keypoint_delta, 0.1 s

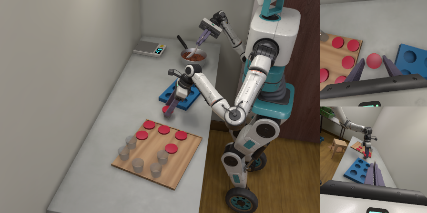R 226 867 1640, -53 24 -82, -82 -40 41, 3. L 49 1040 1266, -43 90 3, 8 0 100, 69. Base. Camera 1091, 1 63 78, 100 -1 0

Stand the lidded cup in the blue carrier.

R500500500496498502504502498 L500500501499500486502500514 B500500500
